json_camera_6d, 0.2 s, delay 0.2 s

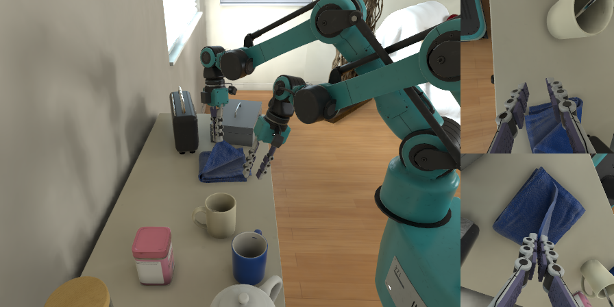R -42 -57 1133, 4 95 30, 55 23 -80, 2. L 69 51 972, -32 83 45, -92 -15 -37, 31. Camera 677, -1 -84 -54
{"right": {"position": [-0.042, -0.057, 1.133], "rotation": [0.834, -0.199, 0.515, 0.551, 0.234, -0.801], "gripper": 0.002}, "left": {"position": [0.069, 0.051, 0.972], "rotation": [0.240, 0.529, -0.814, -0.918, -0.150, -0.368], "gripper": 0.031}}

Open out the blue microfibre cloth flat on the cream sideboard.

{"right": {"position": [-0.042, -0.057, 1.133], "rotation": [0.834, -0.201, 0.514, 0.550, 0.234, -0.802], "gripper": 0.000}, "left": {"position": [0.069, 0.034, 1.082], "rotation": [0.162, 0.535, -0.829, -0.929, -0.201, -0.312], "gripper": 0.031}}
